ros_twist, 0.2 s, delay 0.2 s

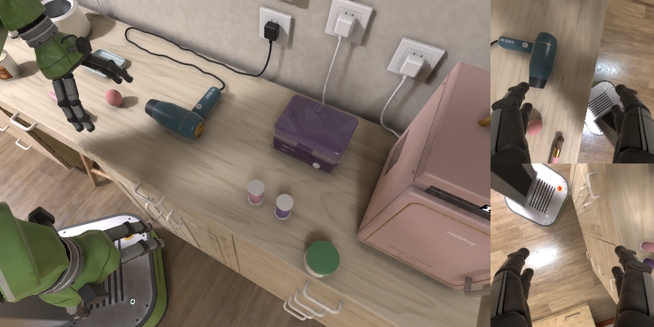R 346 -185 163, 4 14 -99, 87 47 10, 126, tips 18 -74 147, 18 74 147, -18 74 147, -18 -74 147. L 338 180 164, 29 -25 -92, -56 -82 5, 126, tips 18 74 147, 18 -74 147, -18 -74 147, -18 74 147. Camera 533 -324 653, 11 48 -87, 97 -26 -2

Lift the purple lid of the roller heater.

right_twist: {linear: {x: -0.001, y: 0.000, z: -0.012}, angular: {x: 0.00, y: 0.00, z: 0.00}}
right_gripper: {position: 0.126}
right_thumb: {thumb_x: 0.000, thumb_y: 0.000, thumb_z: 0.000}
right_index: {index_x: 0.000, index_y: 0.000, index_z: 0.000}
right_middle: {middle_x: 0.000, middle_y: 0.000, middle_z: 0.000}
right_ring: {ring_x: 0.000, ring_y: 0.000, ring_z: 0.000}
left_twist: {linear: {x: 0.001, y: 0.001, z: -0.011}, angular: {x: 0.00, y: 0.00, z: 0.00}}
left_gripper: {position: 0.126}
left_thumb: {thumb_x: 0.000, thumb_y: 0.000, thumb_z: 0.000}
left_index: {index_x: 0.000, index_y: 0.000, index_z: 0.000}
left_middle: {middle_x: 0.000, middle_y: 0.000, middle_z: 0.000}
left_ring: {ring_x: 0.000, ring_y: 0.000, ring_z: 0.000}
